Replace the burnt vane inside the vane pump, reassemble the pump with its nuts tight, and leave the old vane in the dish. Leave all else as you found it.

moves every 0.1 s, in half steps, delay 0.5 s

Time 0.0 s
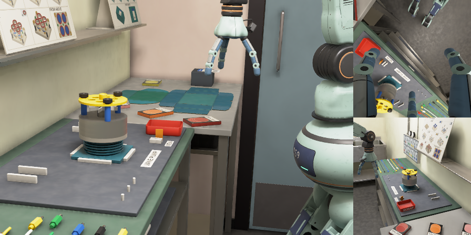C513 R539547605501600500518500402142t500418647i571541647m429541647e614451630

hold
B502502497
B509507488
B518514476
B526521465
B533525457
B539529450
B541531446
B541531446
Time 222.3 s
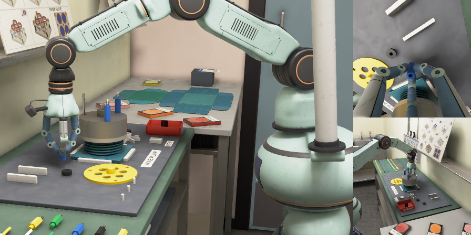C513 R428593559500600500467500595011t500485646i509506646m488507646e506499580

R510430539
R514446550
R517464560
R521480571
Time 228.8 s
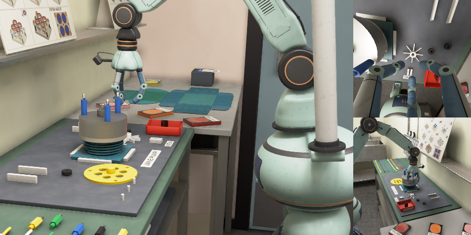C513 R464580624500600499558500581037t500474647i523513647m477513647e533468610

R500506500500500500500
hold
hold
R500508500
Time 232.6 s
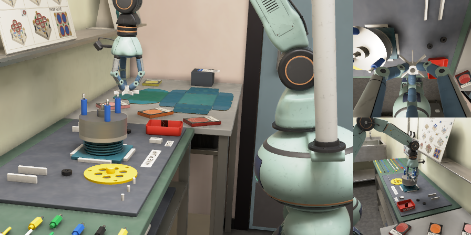C513 R463562621500600500565500576018t500484646i516509646m487508646e540463607

R466500408
R469506418
R477516436
R486530463
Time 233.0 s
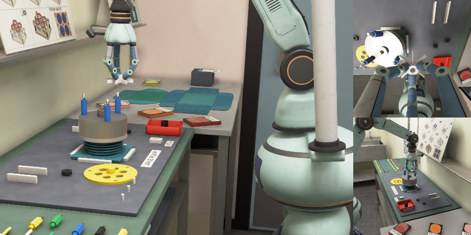C513 R458554608500600500565500576018t500484646i516509646m487508646e540463603

R493540485
R499536496
R500528500
R502514499
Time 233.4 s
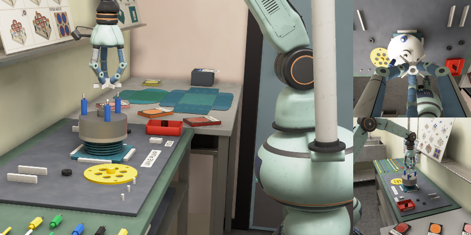C513 R452555592500600501565499576018t500484646i516509646m487508646e535465598

Ri481488488m516490490
hold
hold
hold
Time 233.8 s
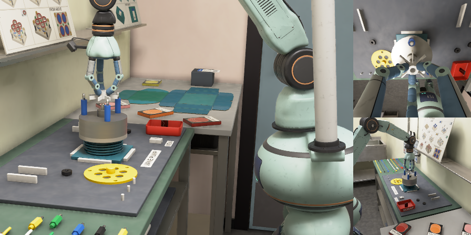C513 R451563588500600500565499576018t500484646i516509646m487508646e532468596

R500504500
R502508499
R502510499
R500510500
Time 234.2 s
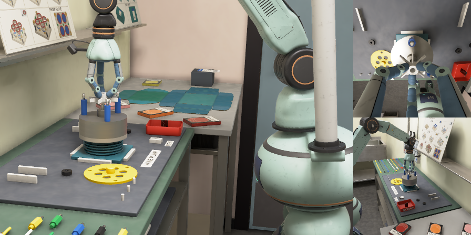C513 R451564588500600500565500576018t500484646i516509646m486508646e531468596

R500510500
R500508500
hold
R500504500
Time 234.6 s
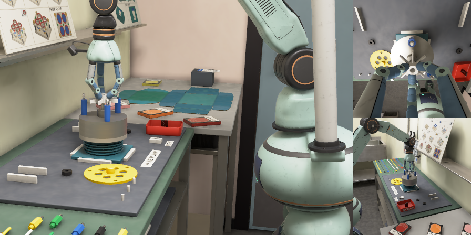C513 R452565588500600500565500576018t500484646i516509646m486508646e531468596

hold
hold
R500506500
R500512500
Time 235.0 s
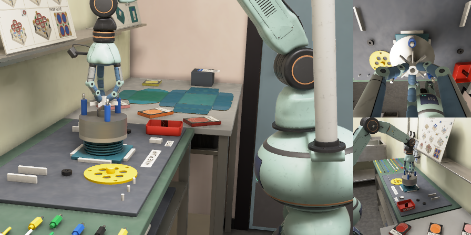C513 R451566588500600500565500576018t500484646i516509646m486508646e531469596

R500518500t501515492i482487489m516490491
R500518500
R500520500
R500524500
R500526500
R500524500
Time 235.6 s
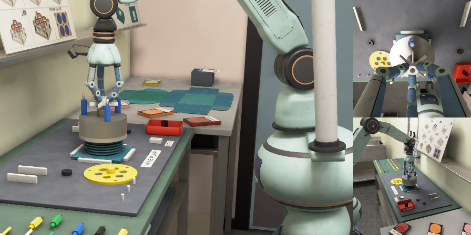C513 R451567588500600500565500576018t500484646i516509646m486508646e530469596

R500524500
R500528500i482490490m518490490
R500532500
R500534500499500498500
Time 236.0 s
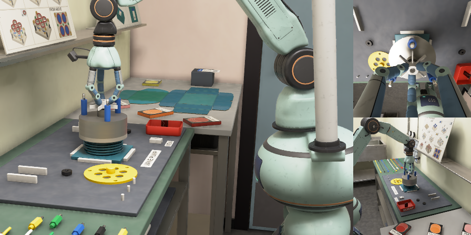C513 R451569588500600500565500576018t500484646i516509646m486507646e529470596

R500534500
R500536500
hold
R500538500
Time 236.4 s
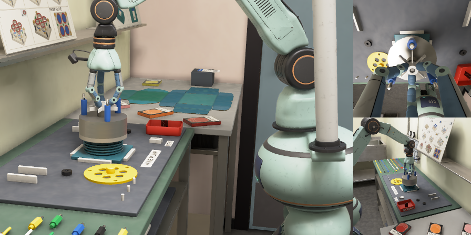C513 R451570588499600500565500576017t500483646i516508645m487507645e529470596

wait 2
R498532501
R498522501
R500514500
R500508500
R500506500
R500504500
